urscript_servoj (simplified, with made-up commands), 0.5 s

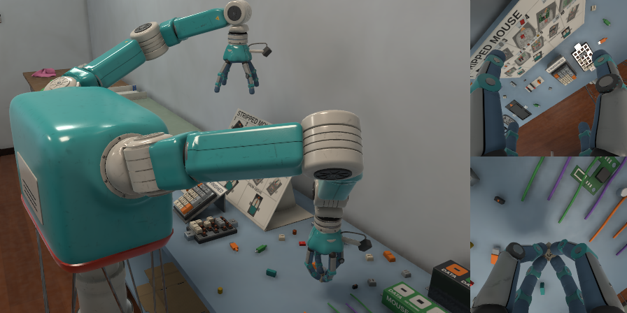R joints 94 76 -120 111 -87 50 69, 407 -375 68, 1 -1 -100, -94 35 -1, 11, tips 0 -12 123, 12 0 123, 0 12 123, -12 0 123. L joints 111 39 -73 65 -71 106 -37, 513 127 406, 0 0 -100, 0 -100 0, 126, tips 0 73 123, 73 0 123, 0 -73 123, -73 0 123. Torso joints 438. Base. Camera -262 -961 702, 54 76 -37, 82 -57 1
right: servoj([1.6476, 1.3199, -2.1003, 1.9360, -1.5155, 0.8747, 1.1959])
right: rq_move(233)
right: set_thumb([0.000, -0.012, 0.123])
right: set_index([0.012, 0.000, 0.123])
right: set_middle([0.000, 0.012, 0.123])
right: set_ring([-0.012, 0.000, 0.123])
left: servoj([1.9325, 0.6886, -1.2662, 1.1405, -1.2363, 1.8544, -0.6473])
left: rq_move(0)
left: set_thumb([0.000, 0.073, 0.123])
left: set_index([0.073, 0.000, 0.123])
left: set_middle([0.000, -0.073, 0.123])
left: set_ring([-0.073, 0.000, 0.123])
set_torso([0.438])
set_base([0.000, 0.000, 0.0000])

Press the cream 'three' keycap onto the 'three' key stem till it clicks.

right: servoj([1.6865, 1.0388, -1.9972, 1.9616, -1.5348, 0.9354, 0.9828])
right: rq_move(255)
right: set_thumb([0.000, -0.005, 0.119])
right: set_index([0.002, 0.000, 0.118])
right: set_middle([0.000, 0.003, 0.118])
right: set_ring([-0.002, 0.000, 0.118])
set_base([0.000, 0.000, 0.0002])
